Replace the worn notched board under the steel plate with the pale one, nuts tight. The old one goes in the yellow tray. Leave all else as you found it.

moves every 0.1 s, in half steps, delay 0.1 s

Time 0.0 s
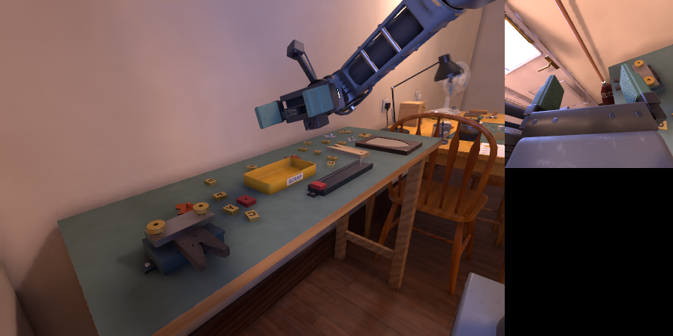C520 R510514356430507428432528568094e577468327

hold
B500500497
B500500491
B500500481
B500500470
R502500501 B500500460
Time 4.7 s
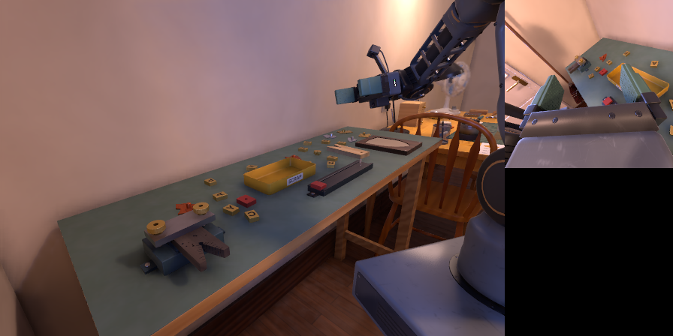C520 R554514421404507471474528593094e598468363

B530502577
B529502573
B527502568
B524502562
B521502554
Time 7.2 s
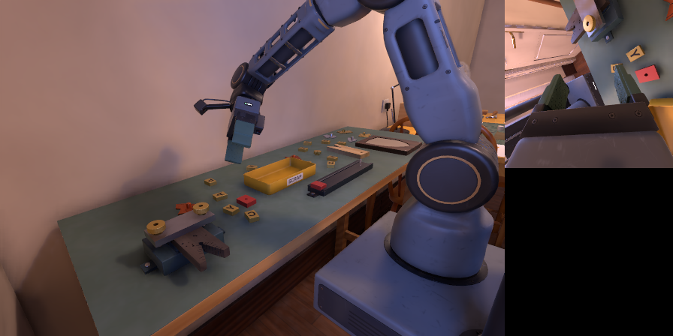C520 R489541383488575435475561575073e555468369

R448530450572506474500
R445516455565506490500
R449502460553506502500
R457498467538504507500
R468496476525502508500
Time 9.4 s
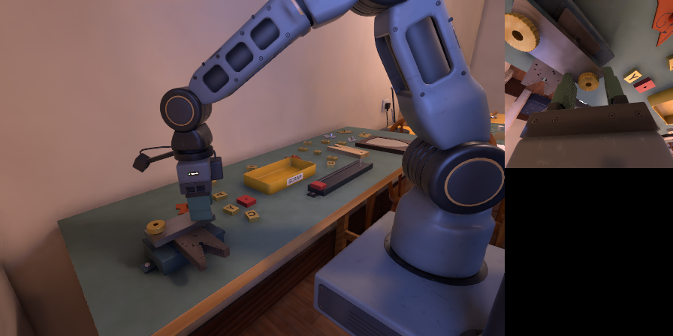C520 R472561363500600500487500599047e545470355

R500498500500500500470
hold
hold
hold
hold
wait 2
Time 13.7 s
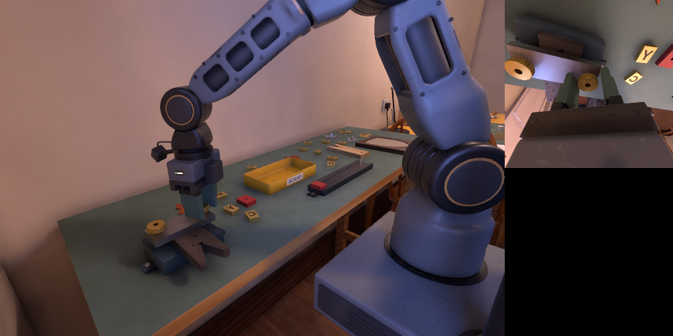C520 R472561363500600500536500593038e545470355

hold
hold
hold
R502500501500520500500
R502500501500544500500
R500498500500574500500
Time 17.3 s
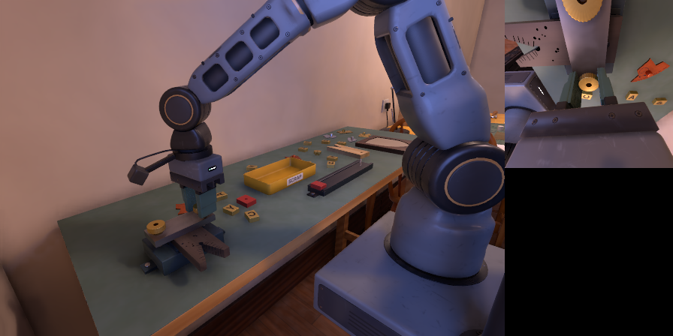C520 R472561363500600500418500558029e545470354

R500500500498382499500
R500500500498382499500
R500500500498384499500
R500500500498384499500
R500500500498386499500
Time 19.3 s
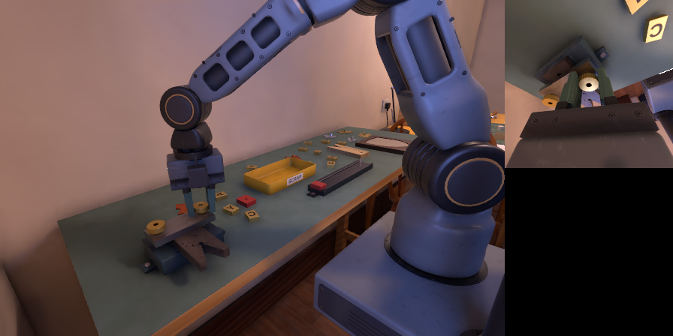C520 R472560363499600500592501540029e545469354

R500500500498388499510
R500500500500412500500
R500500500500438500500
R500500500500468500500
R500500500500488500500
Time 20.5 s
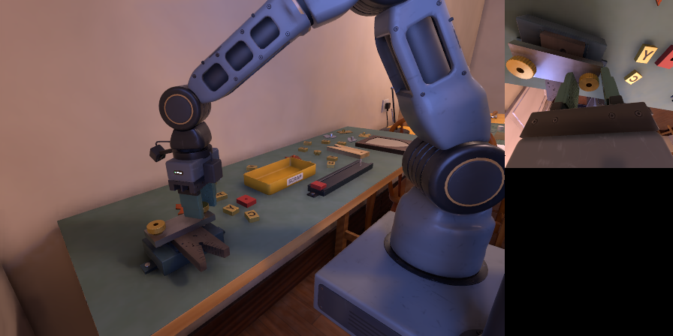C520 R472560363500600500540500592039e545470354

R500500500500600500500
R500500500502612501500
R502500501502616501500
R500498500500616500500
R500500500500616500500
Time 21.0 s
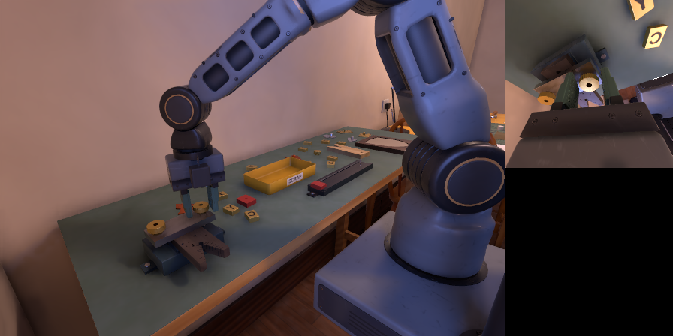C520 R472560363499600500595501530039e545469354

R500500500501616498500
R500500500501616498500
R500500500502616501500
R500500500502616501500
R500500500500616500500
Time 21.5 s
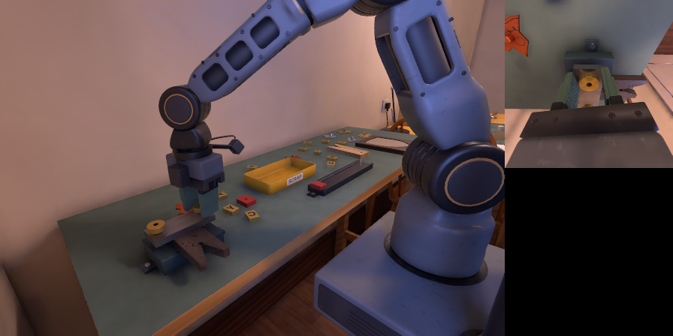C520 R471560363500600501574501433039e545470354

R500500500500616500500
R502500501500616500500
R502498501502616501500
R499500502502618501500
R500500500500616500500
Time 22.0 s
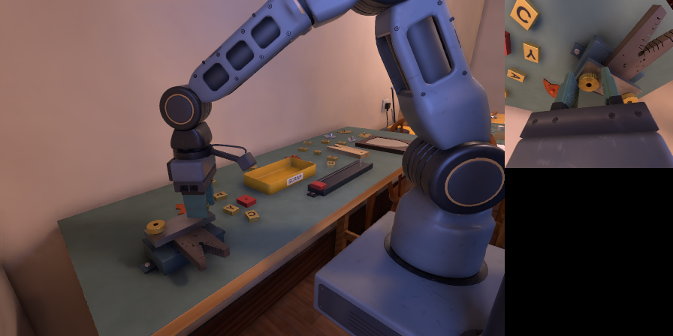C520 R472560363500600501480501402039e545469354

R500500500500616500500
R500500500500616500500
R500500500501616498500
R500500500501616498500
R500500500502616501500
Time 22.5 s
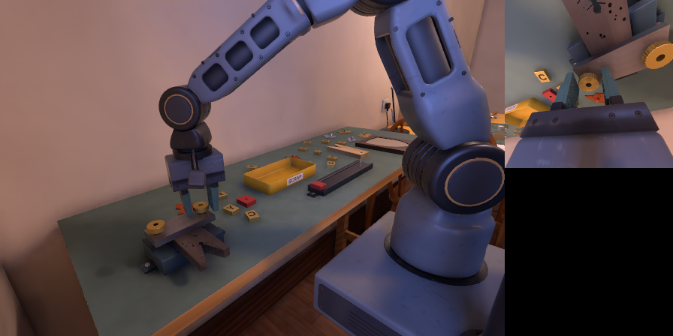C520 R472560363500600500405500468039e544470354

R500500500502616501500
R500498500502616501500
R500500500502612501477
R500500500502590501500
R500500500500558500500
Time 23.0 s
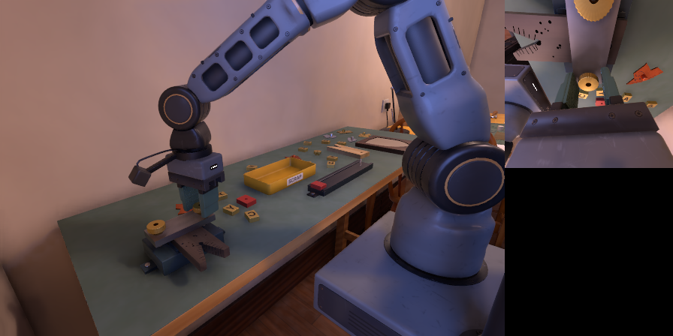C520 R472560363500600501424500565039e545470354

R500500500500512500500
R500500500500470500500
R500500500500428500500
R500498500498400499500
R500500500498388499500
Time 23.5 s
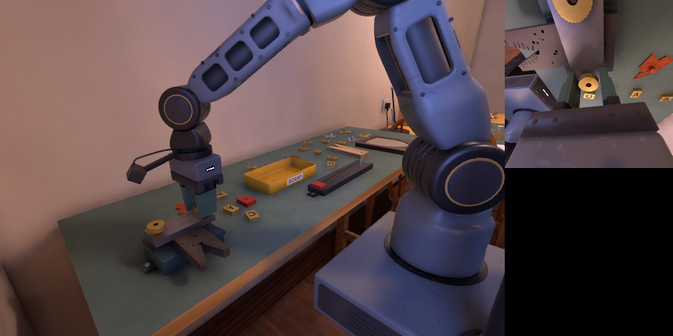C520 R472560363500600501423500564030e545470354

R500500500498386499500
R500500500498384499500
R500500500498384499500
R500500500498384499500
R499500502498384499500
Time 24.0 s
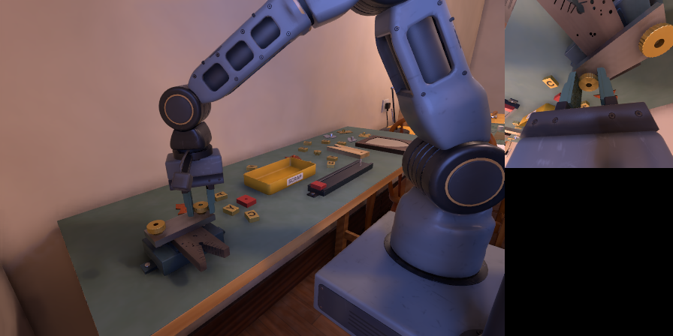C520 R472560363500600501405500468029e545470354

R499500502498384499500
R499498502498384499500
R500498500498382499500
R500498500500384500500
R500498500500384500500
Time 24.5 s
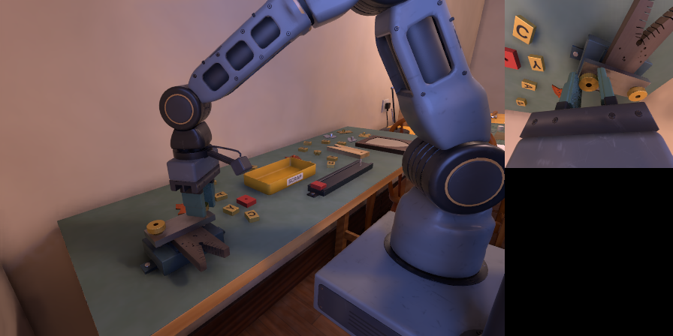C520 R472560363500600501480500402029e545470354

R500498500498384499500
R500498500498384499500
R500498500498384499500
R500498500498382499500
R500498500498384499500
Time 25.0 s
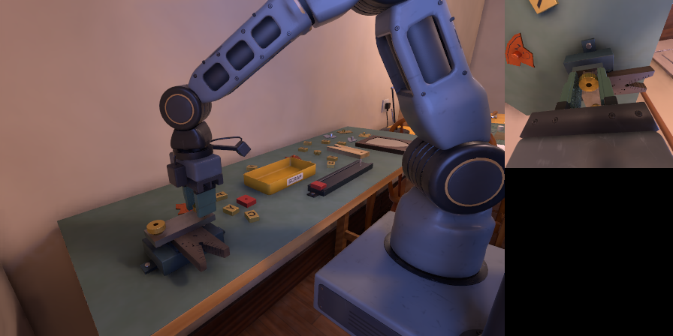C520 R472560363499600501574501433029e545469354

R500498500498384499500
R500498500498384499500
R500498500498384499500
R500498500498384499500
R500498500499384497500
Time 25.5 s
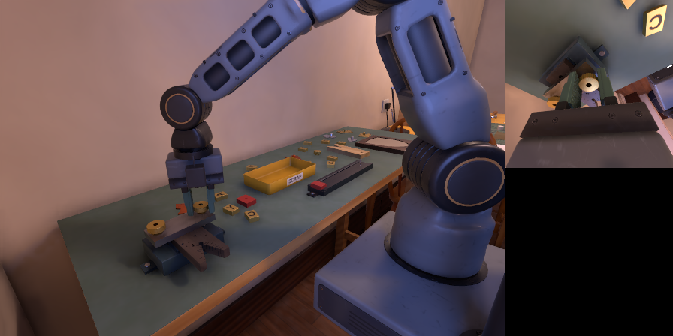C520 R472560363499600500595501530029e545469354

R500498500499388497510
R500498500498410499509
R500500500500438500500
R500500500500468500500
hold
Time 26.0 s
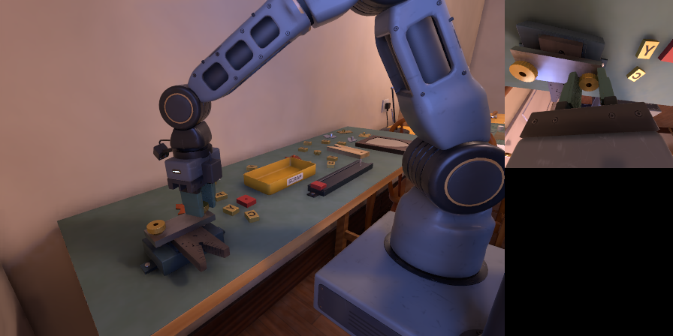C520 R472560363500600500540500592031e545470354

hold
hold
hold
hold
R500500500500520500500
R500498500500544500500
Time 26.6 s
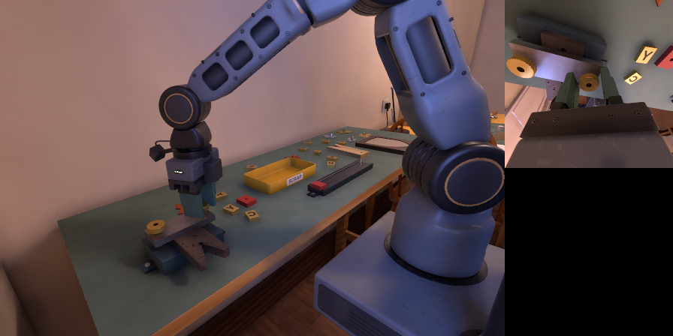C520 R472560363500600500537500593038e545470354

R500498500501574498500
R500500500503598499500
R500502500502612501500
R500500500500616500500
R502498501500618500500
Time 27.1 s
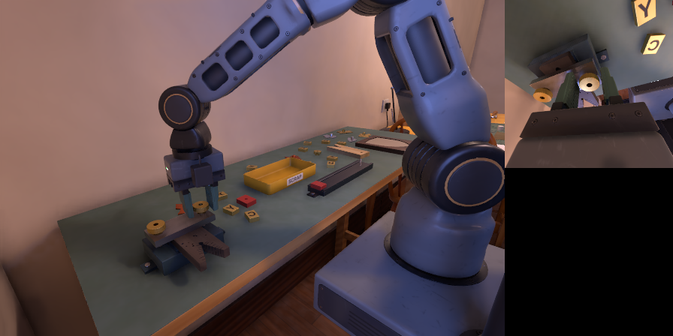C520 R471560363500600500592500540038e545470354

R500500500501616498500
R500500500503616499500
R500500500502616501500
R500500500502616501500
R500500500500616500500
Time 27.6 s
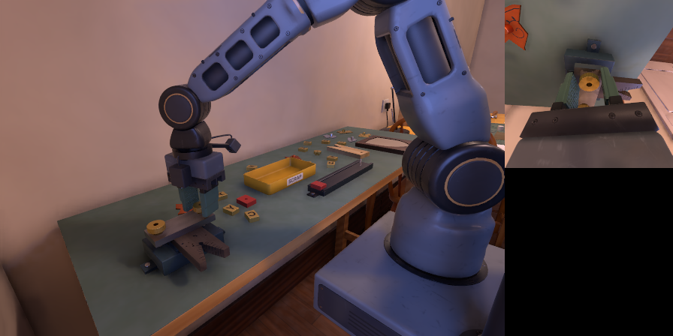C520 R472560363499600500581501441038e545470354

R500500500500616500500
R500500500500616500500
R500500500500616500500
R500500500500616500500
R502500501501616498500
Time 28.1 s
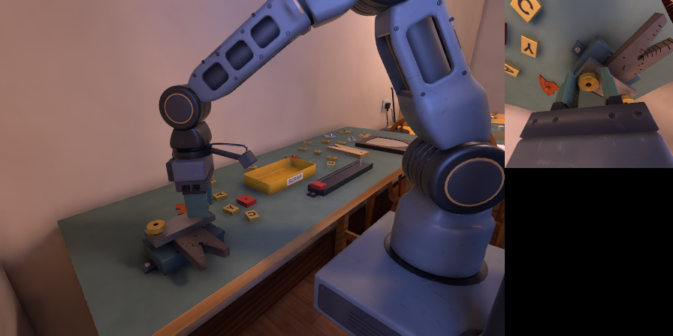C520 R471560363500600500490500401038e545470354

R503500499501616498500
R500500500502616501500
R500498500502616501500
R500498500500616500500
R500500500500616500500
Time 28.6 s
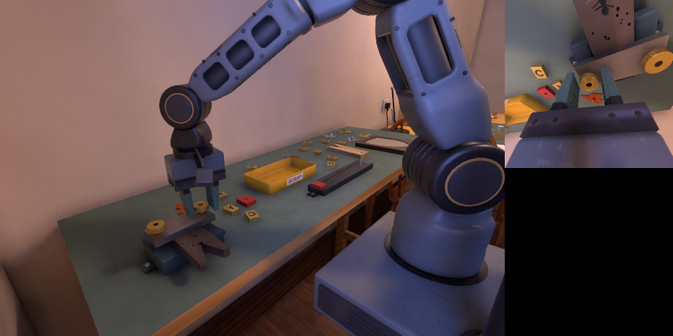C520 R472560363500600500409500458038e545469354

R500502500500616500500
R500500500503616499500
R500500500501616498500
R500500500500612500478
R502500501502590501500
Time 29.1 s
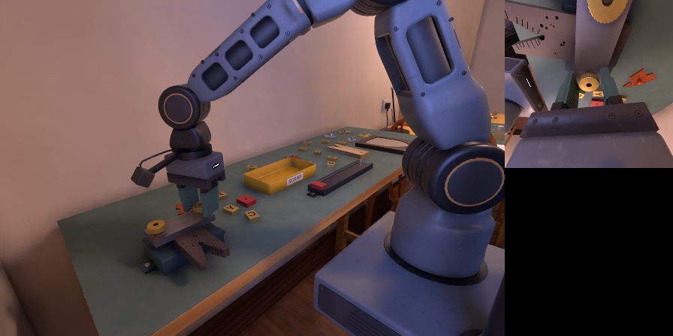C520 R472560363500600500418500557038e545470354

R500498500502558501500
R501500498500512500500
R500500500500470500500
R501500498498428499500
R501500498498400499500
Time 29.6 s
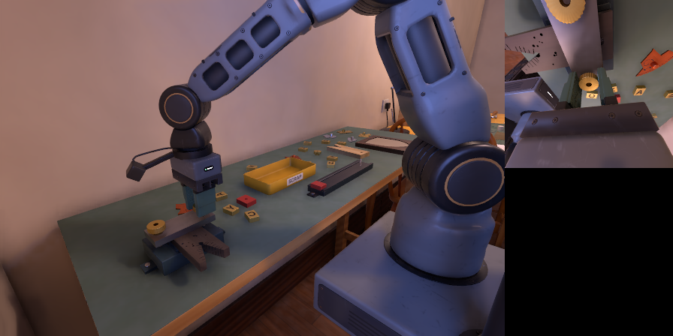C520 R472560363500600501430499571029e545469354

R501500498498386499500
R500500500498384499500
R500500500498382499500
R500500500498384499500
R500500500498384499500
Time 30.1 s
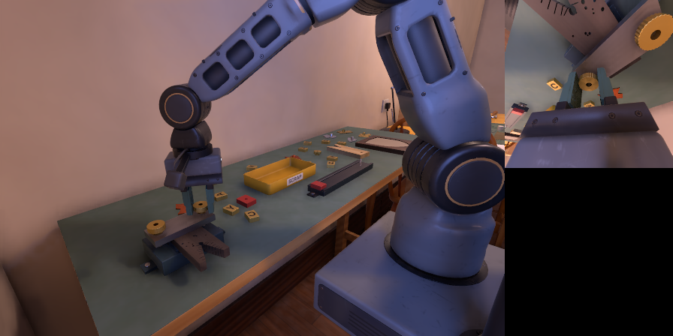C520 R472560363499600501402500478029e545469354

R500500500498384499500
R500500500498384499500
R501500498498384499500
R501500498498384499500
R501500498498382499500
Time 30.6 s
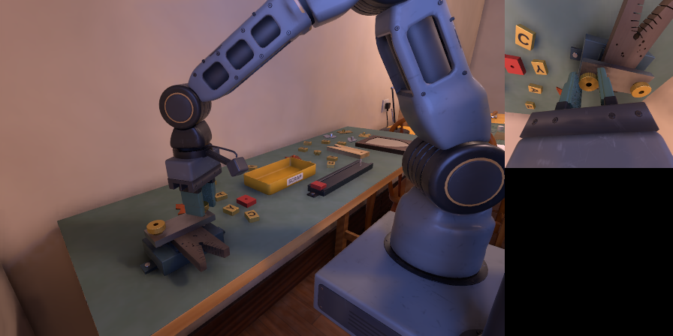C520 R472560363500600500469500405029e545469354

R501500498498382499500
R501500498497384501500
R501500498497384501500
R501500498498384499500
R501500498498384499500
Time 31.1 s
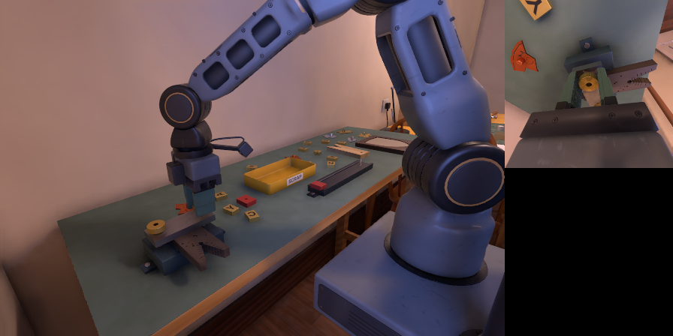C520 R472560363499600500567501425029e545469354

R501500498498384499500
R501500498498384499500
R501500498498384499500
R501500498498384499500
R501500498498384499500
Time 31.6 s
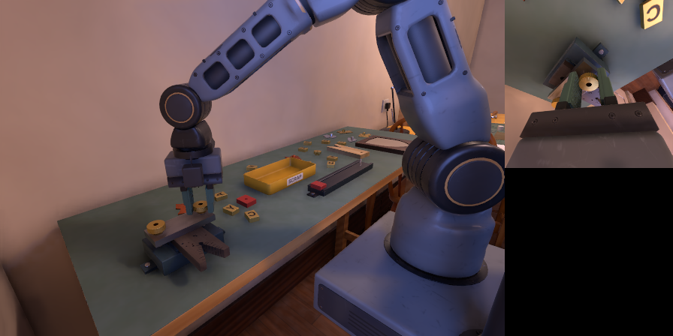C520 R472560363499600501598501520029e545469354

R501500498498384499500
R501500498498388499510
R501500498499412497500
R501500498499438497500
R500500500500468500500
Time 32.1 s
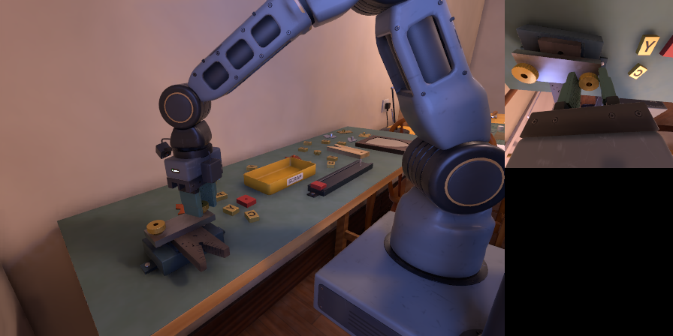C520 R472560363500600500544500590037e545469354

hold
R502500501500498500500
R500500500
hold
hold
hold
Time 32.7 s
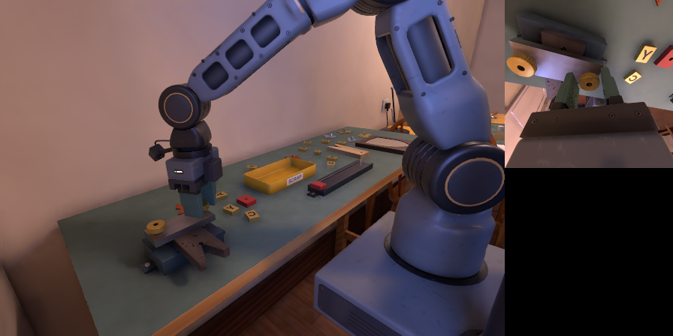C520 R472560363500600500535500594039e545469354

R500500500500520500500
R500500500500544500500
R500500500500576500500
R500500500502600501500
R500500500502612501500
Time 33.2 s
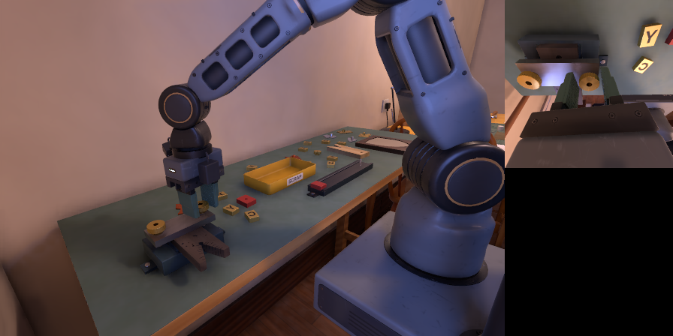C520 R472560363500600500569500573039e545470354

R500498500502616501500
R500498500502618501500
R500500500502616501500
R500500500500616500500
R500500500500616500500
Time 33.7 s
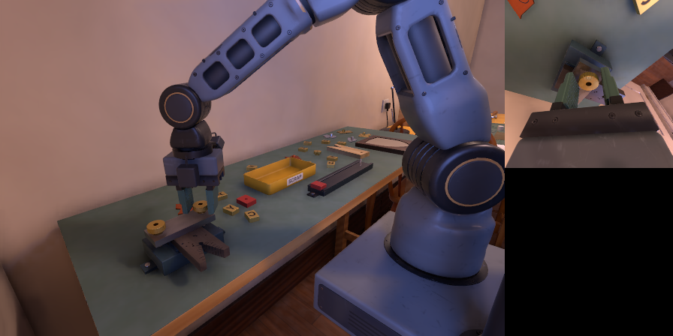C520 R472560363499600501598501479039e545469354

R500500500502616501500
R500500500502616501500
R502500501500616500500
R502500501500616500500
R500500500501616498500
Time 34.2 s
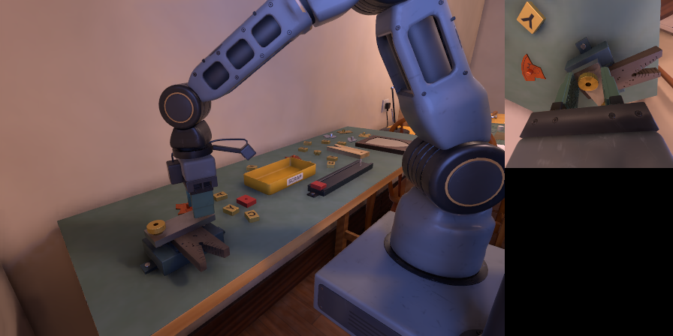C520 R472560363500600501531501405039e545469354

R500500500503616499500
R500500500502616501500
R500500500502616501500
R500500500502616501500
R500500500502616501500
